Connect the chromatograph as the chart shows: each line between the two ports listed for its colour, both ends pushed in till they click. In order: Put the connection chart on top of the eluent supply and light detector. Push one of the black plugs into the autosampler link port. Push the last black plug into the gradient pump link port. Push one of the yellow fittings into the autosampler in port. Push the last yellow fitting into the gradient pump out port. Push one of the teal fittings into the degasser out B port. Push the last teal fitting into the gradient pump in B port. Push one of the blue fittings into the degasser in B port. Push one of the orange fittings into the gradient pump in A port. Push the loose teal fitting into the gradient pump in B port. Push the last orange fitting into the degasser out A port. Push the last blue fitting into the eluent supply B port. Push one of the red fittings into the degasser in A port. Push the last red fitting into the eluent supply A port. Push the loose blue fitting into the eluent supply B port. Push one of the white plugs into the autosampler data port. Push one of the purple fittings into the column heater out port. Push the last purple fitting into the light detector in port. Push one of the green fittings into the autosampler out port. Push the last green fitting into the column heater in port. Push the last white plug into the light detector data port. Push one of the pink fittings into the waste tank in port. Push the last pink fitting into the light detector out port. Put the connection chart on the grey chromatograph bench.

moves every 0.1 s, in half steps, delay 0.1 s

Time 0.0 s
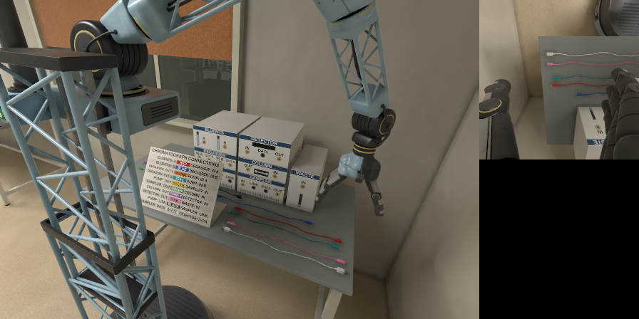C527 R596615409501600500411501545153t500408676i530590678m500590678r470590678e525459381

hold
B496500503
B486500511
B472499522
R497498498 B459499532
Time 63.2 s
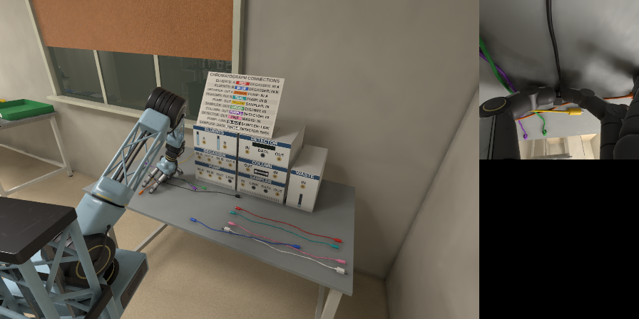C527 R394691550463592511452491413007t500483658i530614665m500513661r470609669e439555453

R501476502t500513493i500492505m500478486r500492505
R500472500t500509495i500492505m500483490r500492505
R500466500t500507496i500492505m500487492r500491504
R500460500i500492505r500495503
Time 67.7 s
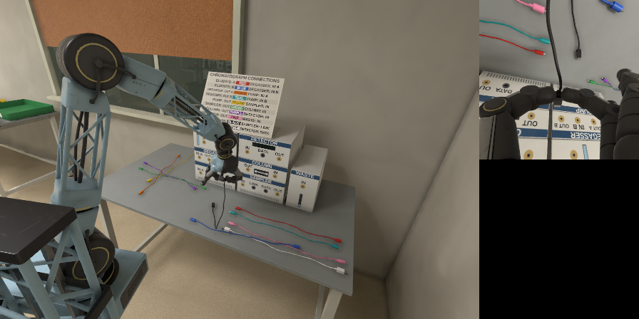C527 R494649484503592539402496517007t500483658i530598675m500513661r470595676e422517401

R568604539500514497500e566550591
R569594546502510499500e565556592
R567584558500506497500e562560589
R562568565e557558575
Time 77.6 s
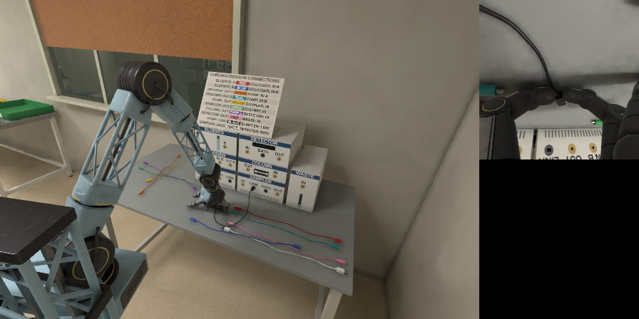C527 R476692493502593538404492525009t500482656i530622659m500515661r470621660e435529422

R498482501t500507496i500499501m500485491r500500499e497492484
R500476500t500512494i500495504m500480488r500496503e491490484
R498474501t500509496i500491507m500486492r500493506e485488486
R498470501t500508496i500491507m500487493r500494504e486486483
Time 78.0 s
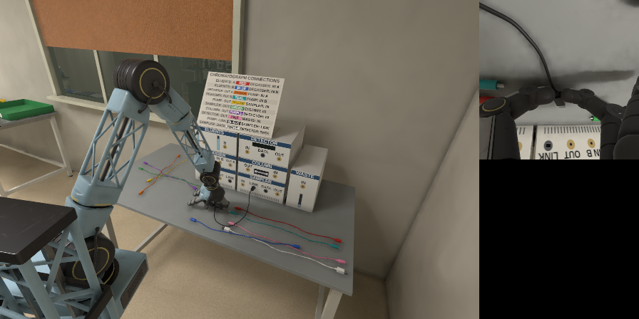C527 R475688494501592538404491525008t500482658i530618663m500512660r470615665e433527419

R500464500t500509495i500492506m500487493r500496503e484484479
R502462499i500494504r500496503e480484480
R500476500i500497502r500495503e485490489
Ri500499501r500498501e495498497
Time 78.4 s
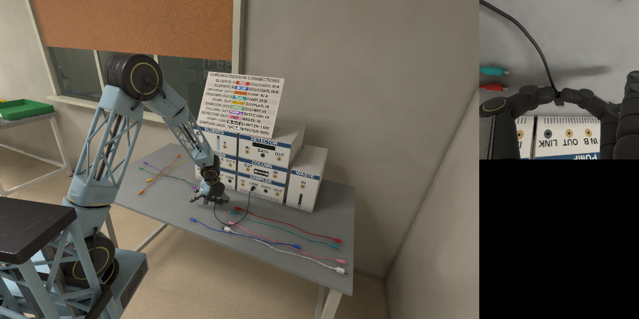C527 R475681494501592538404491525007t500482659i530608670m500512660r470609669e429524415

Ri500497502
R500500500i500499501r500497502
hold
hold
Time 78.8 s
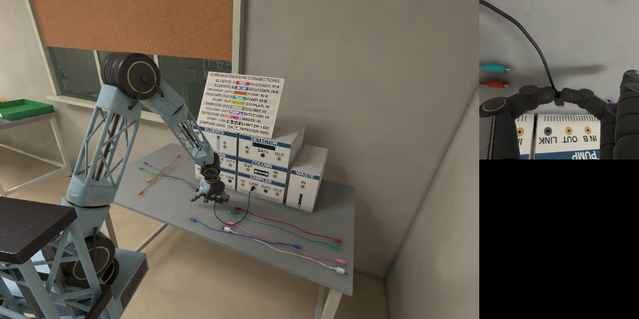C527 R475680494501592538404491525007t500482659i530606672m500512660r470606671e429524415

hold
R501502502r500500499
hold
Rr500499500
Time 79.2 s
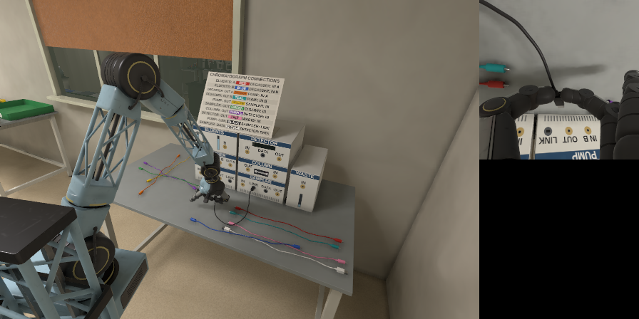C527 R476681494501592538404491525007t500482659i530608671m500512660r470603673e430525415

Rr500495502
Rr500494503
R499488498r500494503
R496466498499500498500
R493438498
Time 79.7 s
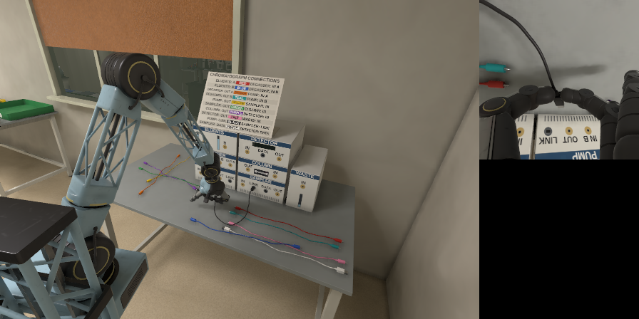C527 R475679494501592538404491525007t500482659i530608671m500512660r470597675e427523414

R492416499499500496500t500510495m500485492r500498501
R492396499499500496500
R489382499498500494500t500511493m500483490
R495402515496502493500t500513492m500481488
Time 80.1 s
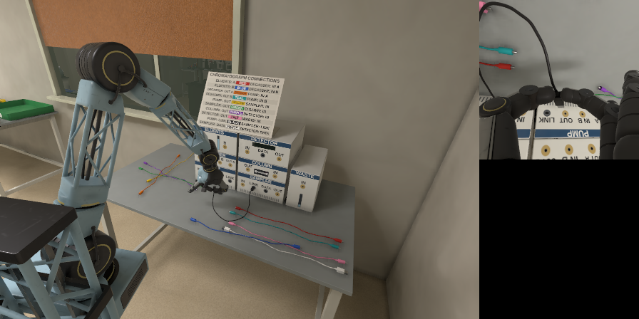C527 R474660493504593538403494525007t500482659i530608671m500512661r470595676e414516402

R506452543496502493500t500515491m500478486
R520516568496500493500t500516490m500476484
R528570574496500493500t500518489m500473482
R534596569498502494500t500517489m500476484r500499500
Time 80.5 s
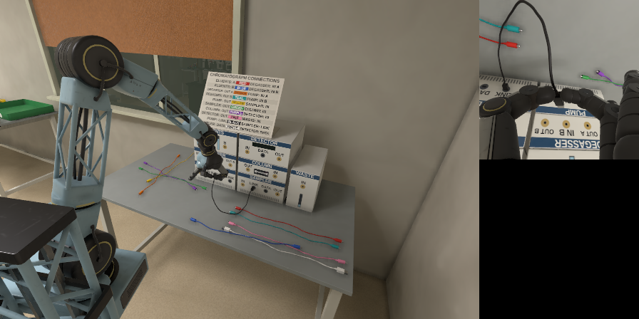C527 R476654503509593535403500526007t500482659i530608671m500512660r470595676e414519411

R540598566499502493500t500519488m500473482e541554605
R543584558500500494500e539554590
R542568551t500520487
R538552541
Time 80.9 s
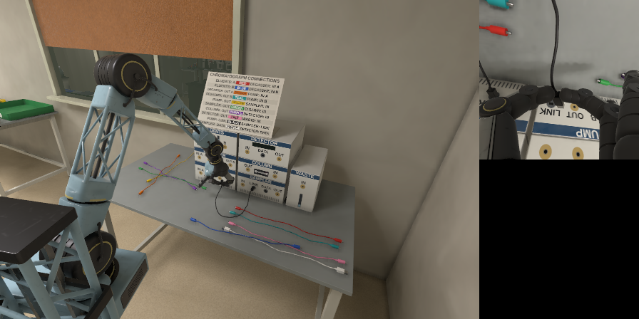C527 R484673516512593534404503526006t500481661i530608671m500510660r470594677e423530430

R532538530502500499500
R517524520
R509510508t500516490m500481488
hold
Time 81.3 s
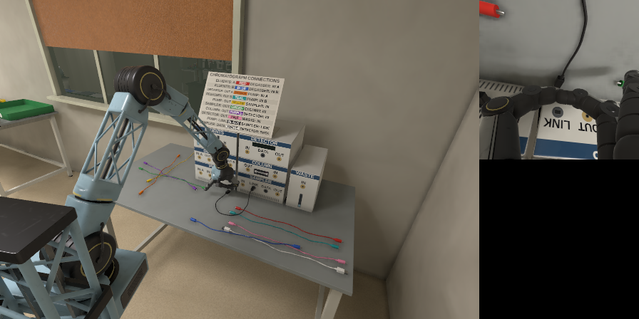C527 R489680522513593534404504526000t500486658i530608671m500503656r470594677e427535435

hold
Rt500517489m500480487
R495506504503504503500t500514490i500502499m500483489r500503498
R492516509506510513500t500505495i500508494m500496496r500515492
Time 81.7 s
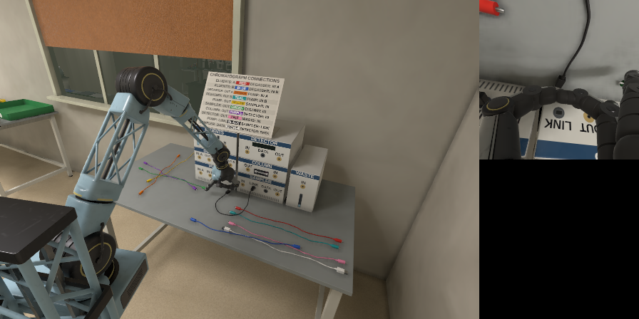C527 R490680522513593534404504527000t500487658i530608670m500504657r470594676e428535435

R492534512507512517500t500494500i500511492m500512502r500526484
R496550511508510515500t500490501m500517503r500521487
R495554507505506509500m500515504r500514490
R497542503t500494500i500505496r500508493
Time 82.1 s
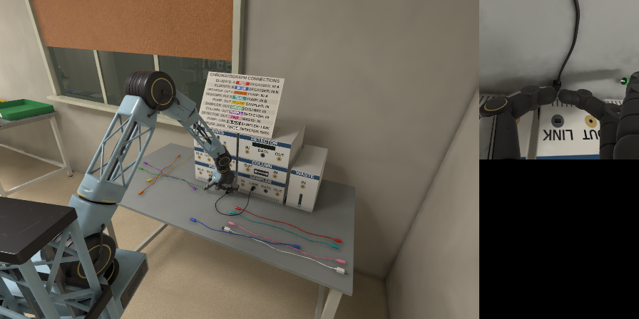C527 R488688525506592538406493534012t500481658i530616664m500516658r470618662e437540437

R499526498i500505496
Ri500505495
Ri500505496r500502499
Rt500498502i500505495
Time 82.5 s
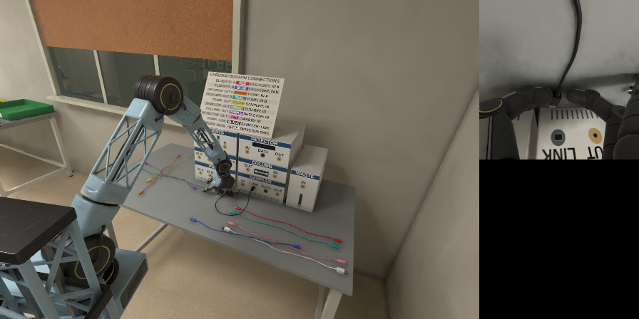C527 R488692525506592538406492534019t500478656i530620661m500520660r470624657e439541437

Rt500498503
Rt500502502i500504496m500497500
Rt500504502m500496500
Ri500503497m500495500
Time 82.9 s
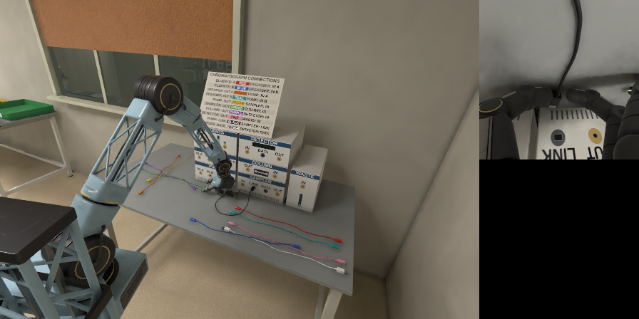C527 R488692525506592538406492534017t500479656i530621660m500519660r470625657e439541437

Rm500495500
Rt500502501m500496500
Rt500502501m500495500
Rt500502501m500495500
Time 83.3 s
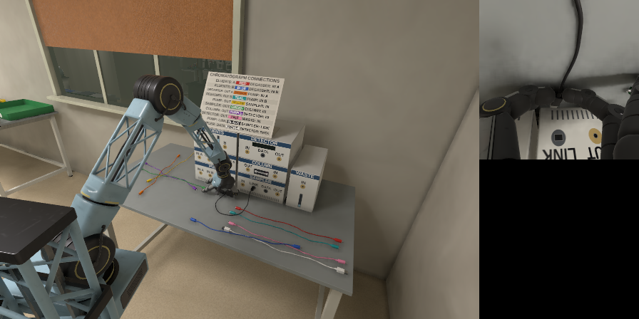C527 R488692525506592538406492534008t500483656i530621660m500514660r470625657e439541437

Rt500503501m500495500
Rt500501500m500496498r500499501
Rt500508496i500500499m500486491r500496503
R498504501t500514493i500497503m500477485r500492506
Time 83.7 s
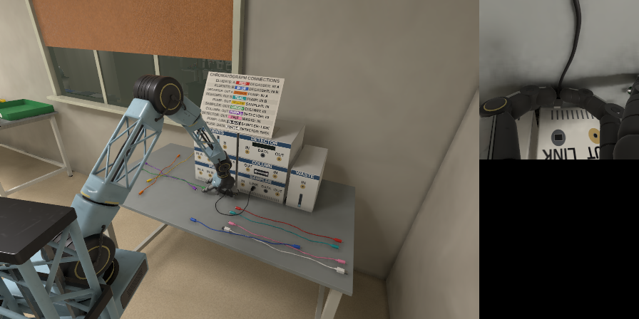C527 R488692525506592538406492534004t500484657i530620661m500511660r470624657e439541437

R498496501t500515492i500494505m500475483r500493506
R498488501i500492506r500492506
R500480500i500491507m500476484r500492506
R500474500t500512493i500493505m500481488r500492506
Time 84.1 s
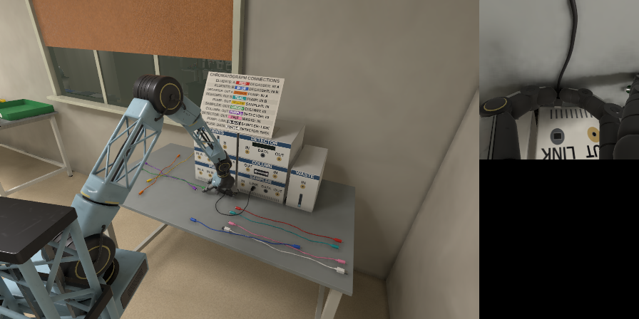C527 R488690525506592538406491534004t500484658i530614666m500510660r470615665e438540436

R500472500t500509495i500494504m500486492r500492505
R500468500m500487493r500492505e478486493
R500462500t500509495i500497502e475484493
R500468500i500498501r500494503
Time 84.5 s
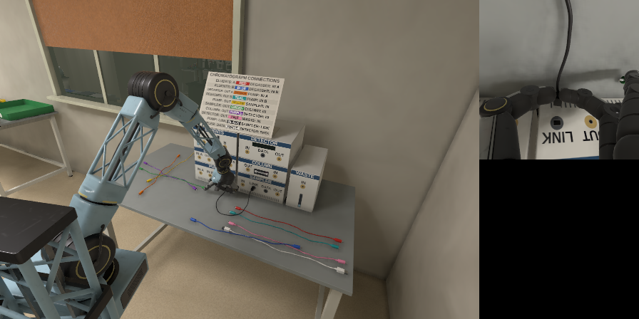C527 R488684525506592538406492534004t500483659i530607671m500510660r470605672e434537434

R502484499
R500498500
Ri500497501r500496502
hold
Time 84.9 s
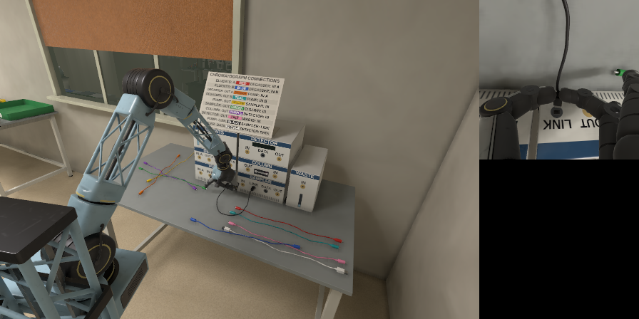C527 R488681525506592538406492534003t500483659i530605672m500510660r470600674e433536434

R500500497498498494500i500496502r500496502
R499498493494492487500i500495503
R499498490493490480500i500495502m500486491
R499498490492490478500
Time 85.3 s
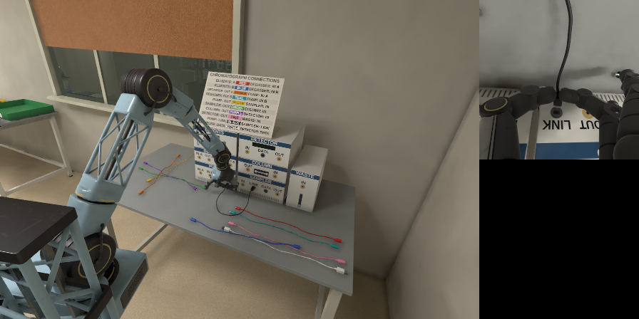C527 R488680524510593536405498531003t500483659i530599675m500510660r470596676e428535435

R499498493494492484500t500511493m500484490r500499500
R499498498498496491500t500513492i500498501m500482488
Rt500512492i500497501m500482489r500498500
Rt500509495i500496502m500488493r500497501
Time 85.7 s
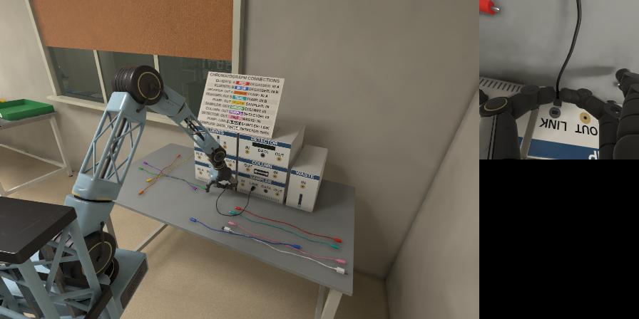C527 R488680523517592534404508526003t500483659i530596676m500510660r470595676e424535436

Ri500498501r500499500
hold
Ri500501500r500501500
R506496510
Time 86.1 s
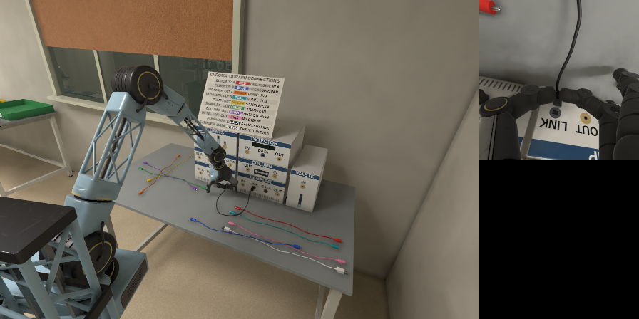C527 R488680523517592534404508526003t500483659i530593677m500510660r470593677e424535436

R511492522
R511494525
R507500517
R506502513
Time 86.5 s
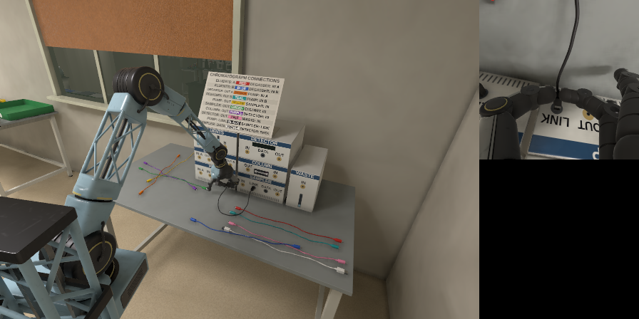C527 R490679527517593534404508526003t500483659i530594677m500510660r470594677e424536439

R505502512
R498500510
R495500510t500511493m500485491r500501500
R492500512t500512492m500483489
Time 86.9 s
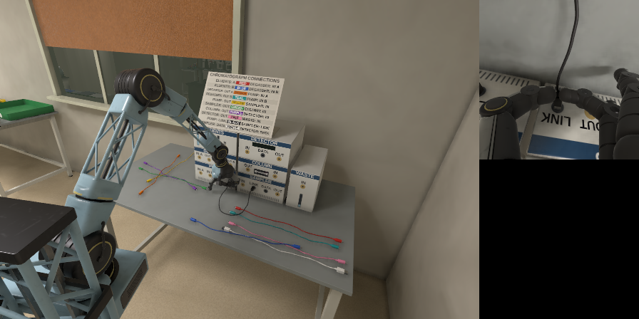C527 R490679528517592534404508526003t500483659i530594677m500510660r470594677e424537440

R492500509t500514491m500481487
Rt500516490m500477485
Rt500517489m500475483
Rt500518488m500474482
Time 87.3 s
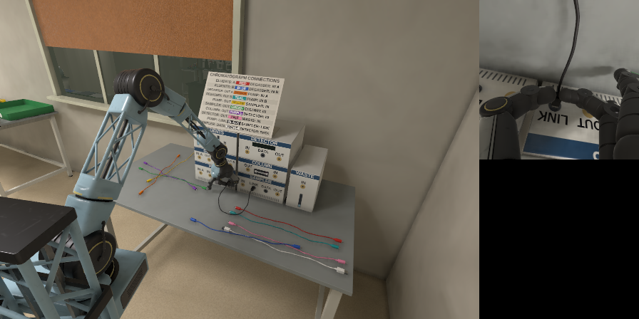C527 R489680529518592534404509527003t500483659i530594677m500510660r470595677e423537440

Rt500519488
hold
R498500507
R499500511
R500498516
R502498517
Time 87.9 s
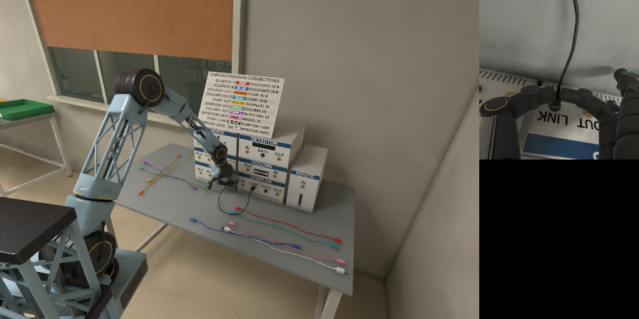C527 R489680529518593534404509527003t500483659i530594677m500510661r470595677e423538441

R502500517
R502500520
R503500519
R503498519
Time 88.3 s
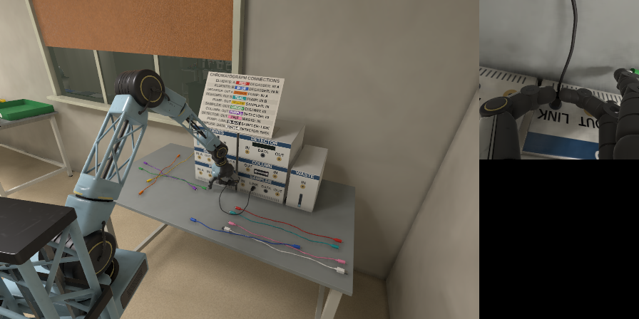C527 R490680531518593534404508527004t500483659i530594677m500510661r470595677e423538442

hold
R500502518
hold
R502500517
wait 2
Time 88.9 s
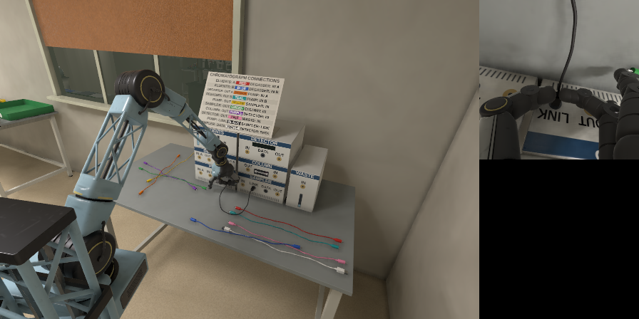C527 R490680531518593534404508527004t500483659i530594677m500510660r470595677e423538442

hold
Re511504501
Re523502493
Re530502489
Re530502489
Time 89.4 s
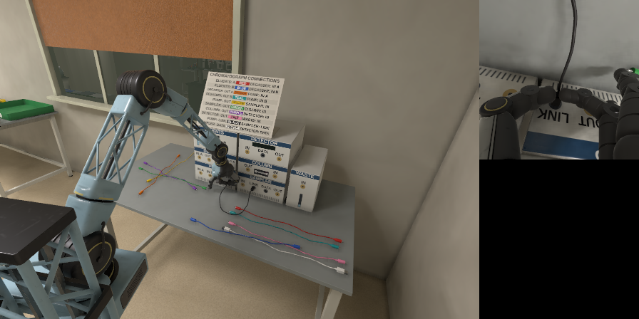C527 R490680531518593533404509527004t500483659i530594677m500510660r470595677e427538440

Re530502489
Re530504489
Re530504489
Re530504489
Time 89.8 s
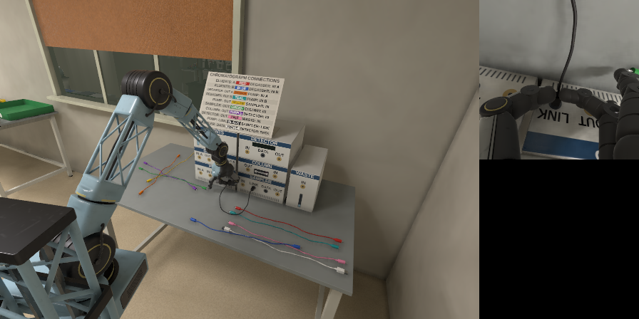C527 R490680531518593533404509527004t500483659i530594677m500510660r470595677e432538437

Ri500500499r500500499e529504491
R501500510t500514491i500508496m500481487r500508496
R500500503t500503496i500520489m500497495r500520488
Rt500496499i500527483m500508499r500522486
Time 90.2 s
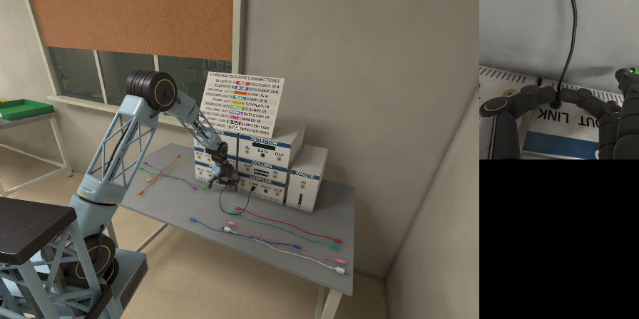C527 R490679531518592534404509527004t500483659i530603672m500510660r470603672e435537434

Rt500495499i500521485m500510500r500519487
Rt500495500m500511502r500512491
R497500500t500496500r500507494
R498494494t500499500i500502498m500502501
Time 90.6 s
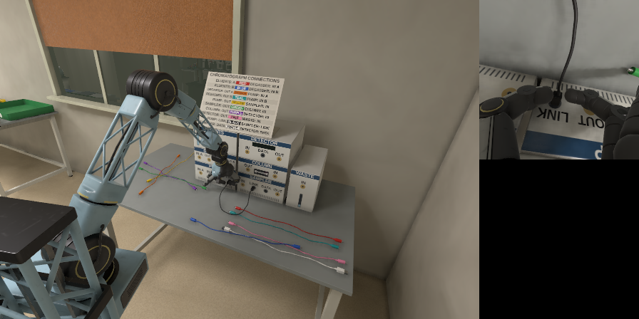C527 R490680531518592534404509527019t500478658i530624658m500520660r470623659e436537434

R496484490m500499500
R491474481
R486468472500502500500
R478460463500514500500
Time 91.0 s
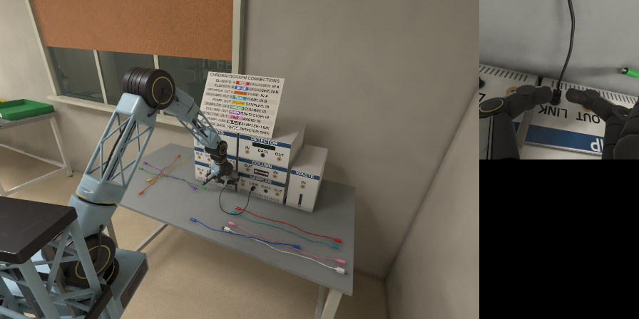C527 R488675528518592534404509527019t500478658i530624657m500520660r470624657e433533430

R469458455500526500500
R456458456501536502500e427464471
R449460457500542503500e427466471
R444462461498544501500e428472473
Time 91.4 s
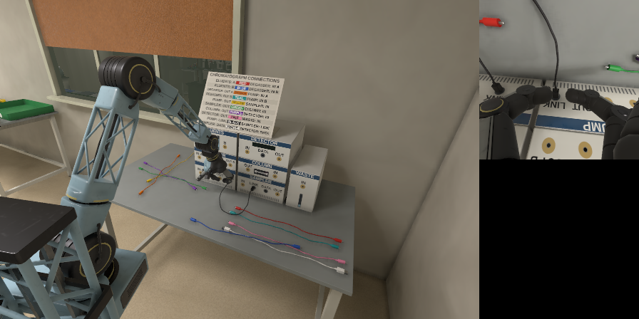C527 R480666518524592530413507549019t500478658i530625657m500520660r470624657e419526423

R441468472498542501500e432478480
R442476479498544501500e441486488
R443480483498544501500e451490490
R440482489500546500500e458492494
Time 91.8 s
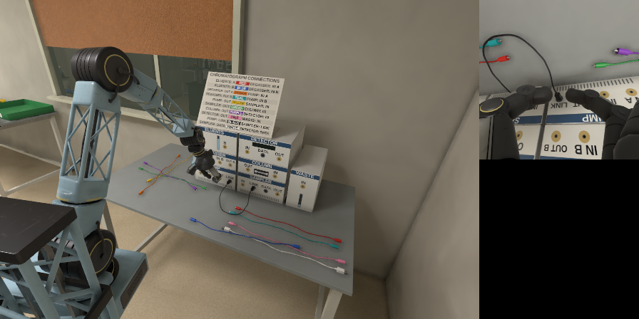C527 R468661513531593522433505574019t500478658i530625657m500520660r470624657e407522419

R438486493500548500500e457496503
R438490499500550500500
R432492501500554500500
R422492505501562502500
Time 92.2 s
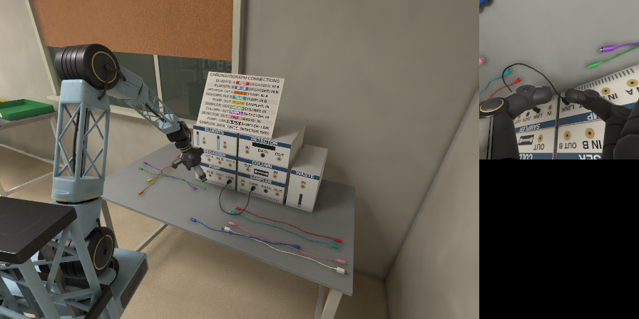C527 R454658511536593510464504593019t500478658i530625657m500520660r470624657e397522420

R417496509503568500500
R416500513502572499500
R415502516502574499500
R418504519502574499500
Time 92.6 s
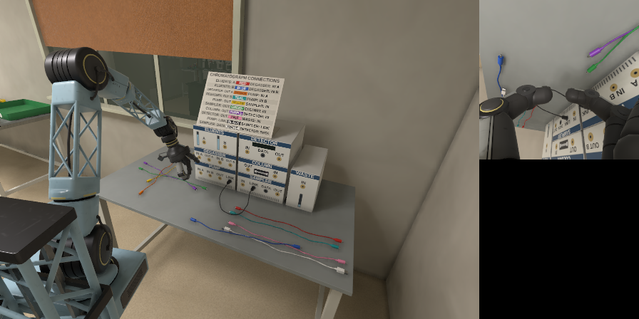C527 R437657513537593493516501599019t500478658i530625657m500520660r470624657e386526428

R421508522502574499500
R422510523502574499500
R422512526502572499500e475540551
R423512528502572499500e490538549
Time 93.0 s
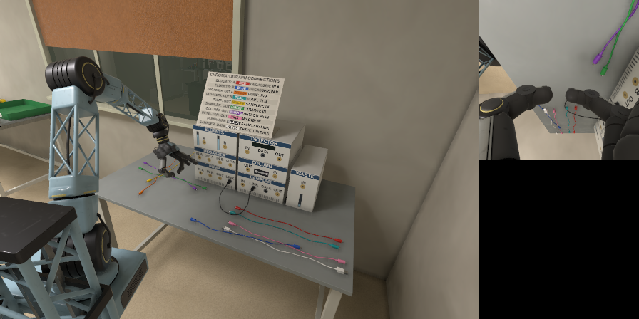C527 R419659518530592476565499576019t500478658i530625657m500520660r470624657e378534439

R424514532502574499500e488540550
R424516535503574497500
R424520538503574497500
R422522542502574499500e498544549
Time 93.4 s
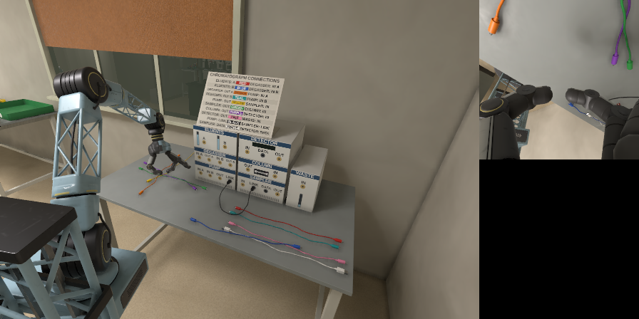C527 R403662524516593466595495531019t500478658i530625657m500520660r470624657e373542449

R422526547500574497500e507546550
R424530553500572497500e495550549
R424534562502572499500e487558552
R429540570500570500500
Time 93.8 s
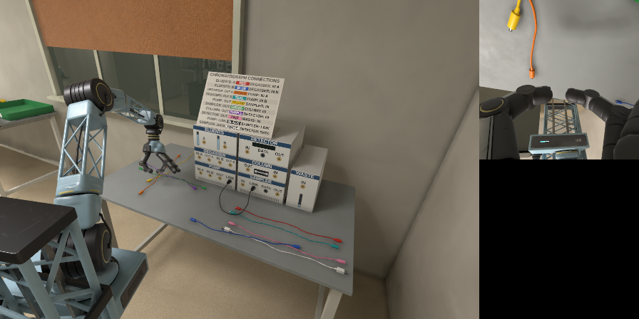C527 R385668535499592462597492478019t500478658i530625657m500520660r470624657e372553459

R444544573500562500500
R463544573500550500500
R483538563501538502500
R501530550503526500500
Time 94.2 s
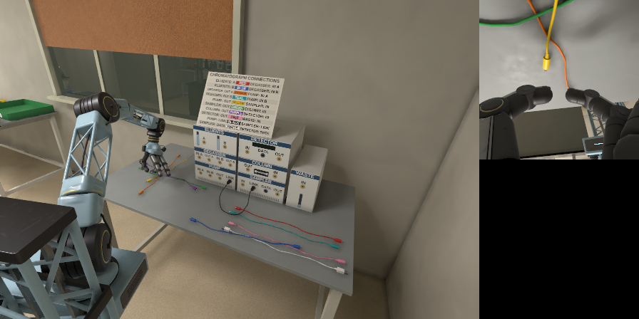C527 R376677550486592464582491444019t500478658i530625657m500520660r470624657e371568470

R506518532503516500500
R505508514
hold
hold
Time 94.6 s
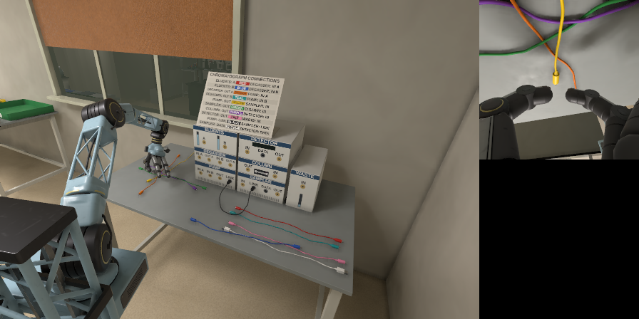C527 R376679554483592465578491438019t500478658i530625657m500520660r470624657e372571473

hold
R499518498
R496538495
R495552494
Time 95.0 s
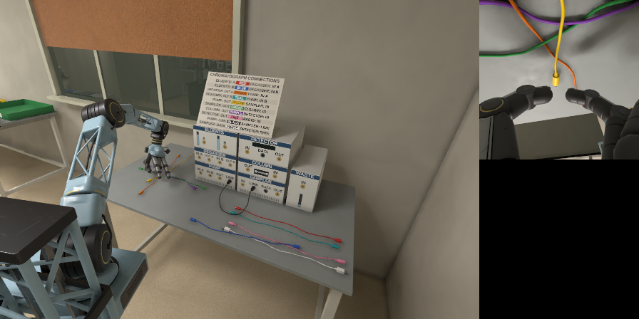C527 R376683554483592466578491438019t500478658i530625657m500520660r470624657e372572473

R498550494
R499540496
R500530500
R500516500
